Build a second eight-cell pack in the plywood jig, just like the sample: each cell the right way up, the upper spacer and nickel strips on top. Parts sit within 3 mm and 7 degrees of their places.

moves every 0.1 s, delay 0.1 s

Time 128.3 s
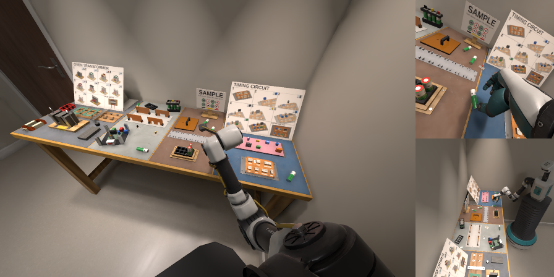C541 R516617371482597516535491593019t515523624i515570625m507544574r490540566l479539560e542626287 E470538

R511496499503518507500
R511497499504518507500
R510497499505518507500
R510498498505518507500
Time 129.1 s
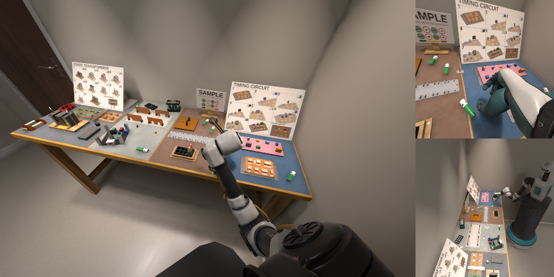C541 R525615372476589538578494562019t515523624i515570625m507544574r490540566l479539560e542628283 E470538

R510502498507517507500
R510504498508517507500
R510512497508516506500
R509517497507514506500
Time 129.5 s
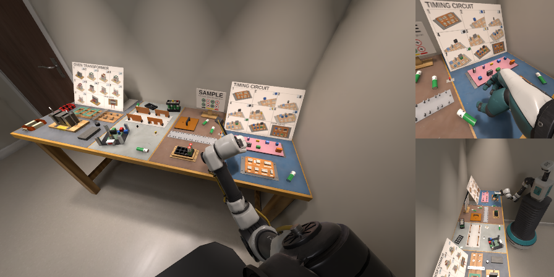C541 R530616372479582553591497541019t515523624i515570625m507544574r490540566l479539560e543629280 E470538

R506513498505509504500
R502504499
hold
hold
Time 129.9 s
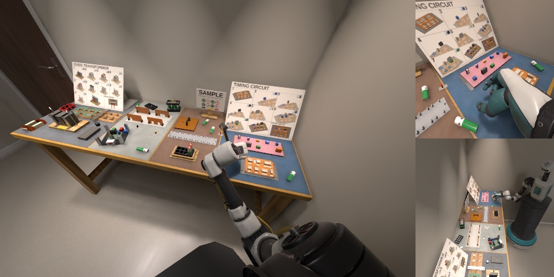C541 R533622372482577561596500528019t515523624i515570625m507544574r490540566l479539560e544630275 E470538

B500501500
B501510498
B503524494
B505538491
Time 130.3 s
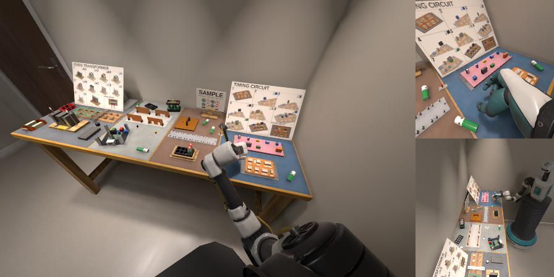C541 R532622372482577561596500529019t515523624i515570625m507544574r490540566l479539560e543630274 E470538

B506544490
B506541491
B504528494
hold
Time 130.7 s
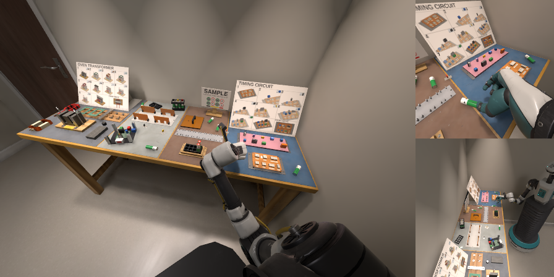C541 R533621372482577561596500529019t515523624i515570625m507544574r490540566l479539560e544631275 E470538

hold
hold
hold
hold
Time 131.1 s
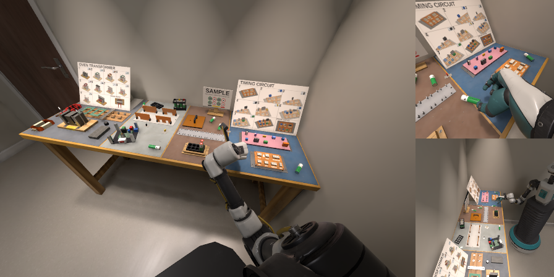C541 R533622372482577561596500529019t515523624i515570625m507544574r490540566l479539560e543630275 E470538

hold
R498498498
hold
hold
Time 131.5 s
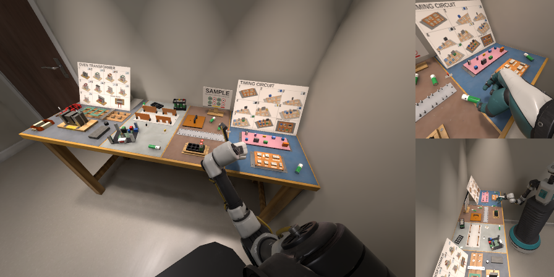C541 R533621372482577561596500529019t515523624i515570625m507544574r490540566l479539560e544630275 E470538

hold
R498506502
R498512506
R498510505
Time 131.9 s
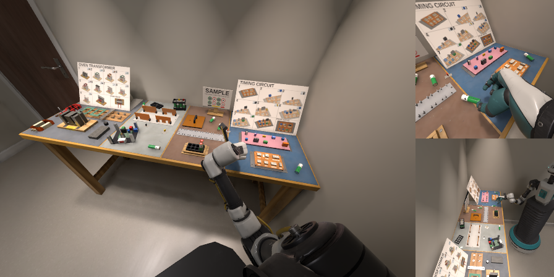C541 R533622372482577561596500529019t515523624i515570625m507544574r490540566l479539560e544630275 E470538

hold
hold
hold
R499507502500501500500
R498515506
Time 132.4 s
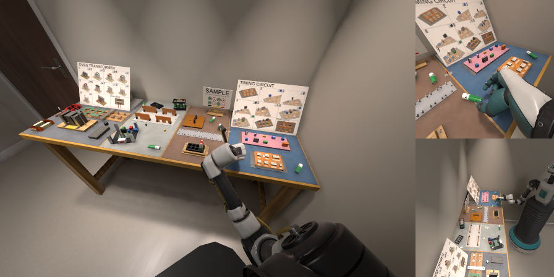C541 R532625374482577561596500529019t515523624i515570625m507544574r490540566l479539560e544630274 E470538

R497519507
R497516506
R497513505
R498508504
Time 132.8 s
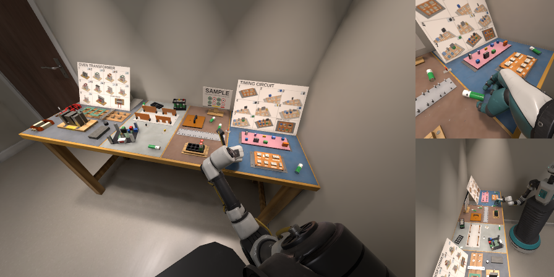C541 R532633377482577561596500528019t515523624i515570625m507544574r490540566l479539560e543631273 E470538

R499504502
hold
hold
Rt500505500i500496500
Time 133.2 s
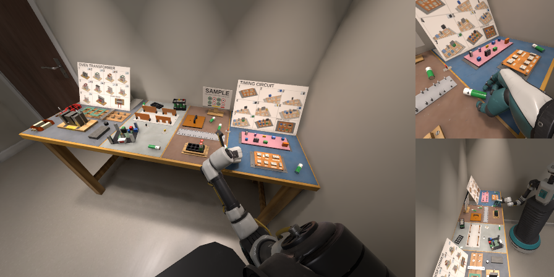C541 R531635378482577561596500528019t515523624i515570625m507544574r490540566l479539560e543631273 E470538

hold
Ri500496500
Rt499504500i500496500
Rt499504500i500496500
Rt499504500i500495500
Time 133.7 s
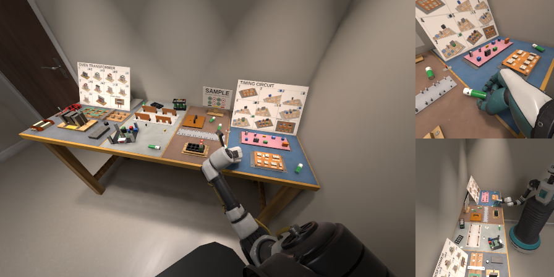C541 R531635378482577561596500528012t516528624i515566625m507544574r490540566l479539560e543631273 E470538

Rt499504500i500495500
Rt499505500i500495500
Rt499503500i500499500
Rt500506498i501493498r500500499l500500499
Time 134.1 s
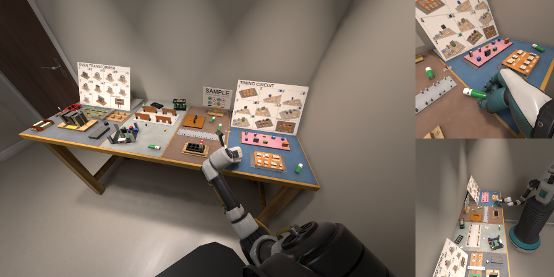C541 R531635378482577561596500528006t516532625i515562626m507544574r490540566l479539560e543631273 E470538

Rt500512496i502487496m500500497r500500497l500500497
Rt501517494i503482494l501500497
Ri503483494m500500497r500500497l501501497
Rt501517494i503482493m500500497r500500497l501501497
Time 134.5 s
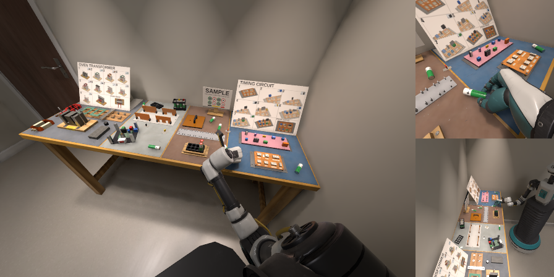C541 R531635378482577561596500528004t516533624i515561626m507544571r490540563l479539557e543631273 E470538

Rm500500497
Rt500512496i502487496m500500497r500500497l500500498
Rt500514496i502486495m500500497l500500498
Rt501516495i503484495m500500497r500501497l500500498
R499491499t501518494i503483494m500500497r500501497l500501498
R499479499m500500497
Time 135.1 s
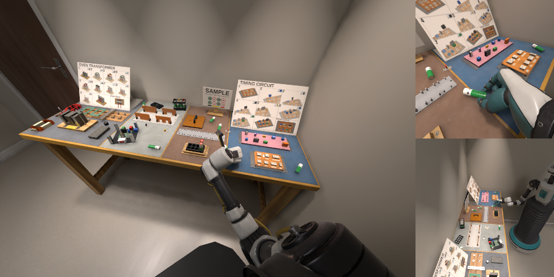C541 R531635378482577561596500528004t516533624i516560626m507544566r490541558l479540553e543631273 E470538

R498463500499499499500t501512497i502488496r500501498l500501499
R497453500498498498500t500508498i501492497m500501498l500501499
R493450501496496495500r500502499
R487453502492494491500
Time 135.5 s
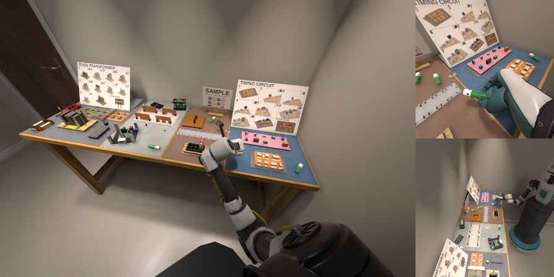C541 R530621378483579559596499530005t515532625i516561625m507545563r490542556l478541551e541629279 E470538

R482461503489492488500t501508498m500500501
R481472504488491487500
R481482504488491486500
R481488503489491487500
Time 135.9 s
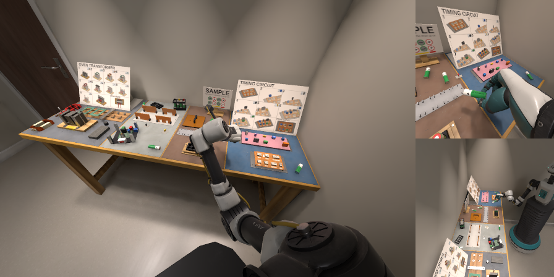C541 R524607379491589544590489541006t515532625i516561625m507545564r490543556l478542551e527623292 E470538

R481492503489490487500
R481494504489490487500
R481495504489491487500
R481496503488491487500
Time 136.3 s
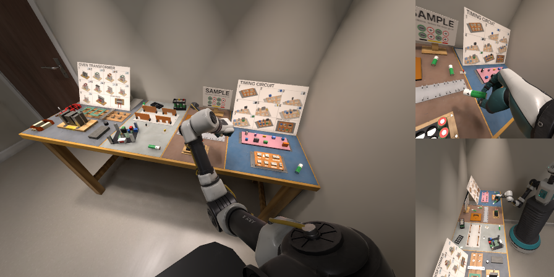C541 R517605381503596529581481556006t515532625i516561625m507545564r490543556l478542551e515618296 E470538

R481496503488491487500
R481497504489491487500
R480497504489491487500
R480497503489490487500
